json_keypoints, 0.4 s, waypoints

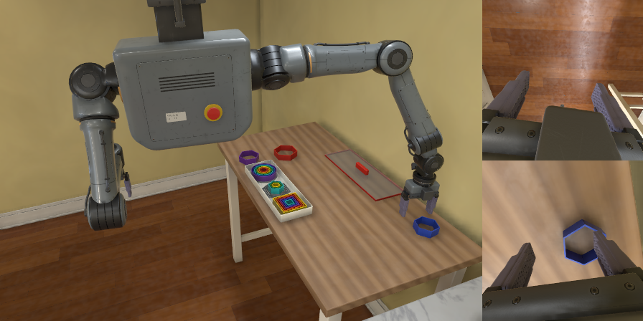R -77 -732 931, 0 -1 -100, -10 -99 1, 85. L 231 317 971, 0 0 -100, 0 -100 0, 94. Base. Camera -957 14 1753, 85 -13 -51, -18 -98 -5
{"right": {"points": [-77.1, -731.7, 1051.0, -72.1, -680.1, 930.6, -82.6, -784.9, 931.3]}, "left": {"points": [231.2, 316.8, 1091.3, 231.2, 259.8, 971.3, 231.2, 373.8, 971.4]}, "base": [0.0, 0.0, 0.000]}

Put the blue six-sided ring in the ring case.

{"right": {"points": [-103.2, -763.6, 1041.7, -93.7, -712.4, 921.4, -114.3, -815.7, 921.9]}, "left": {"points": [231.1, 316.4, 1091.2, 231.1, 259.4, 971.2, 231.1, 373.4, 971.2]}, "base": [0.0, -0.1, 0.000]}
